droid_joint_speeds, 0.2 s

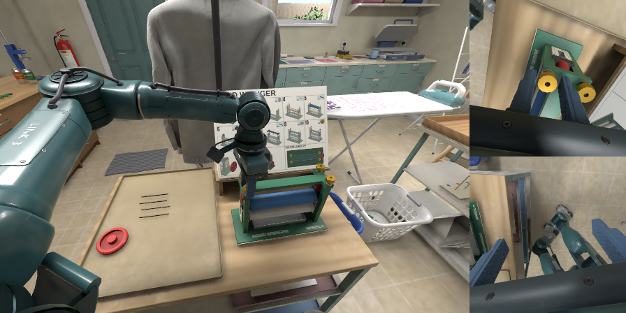R joints 123 71 -94 121 -66 107 -83, 336 -300 347, 0 0 -100, -69 -72 0, 110. L joints 103 35 -101 104 99 -84 14, 440 126 210, -1 1 -100, 80 60 -1, 30. Torso joints 420. Base. Head 21 36. Camera 110 32 563, 75 29 -59, 36 -93 0

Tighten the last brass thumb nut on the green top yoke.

[0.00, 0.01, 0.00, 0.01, 0.00, 0.00, 0.00, 0.00, 0.11, -0.01, -0.14, 0.01, 0.07, 0.11, 2.10, 0.72, 0.002, 0.000, 0.000, 0.00, 0.00, 0.00]
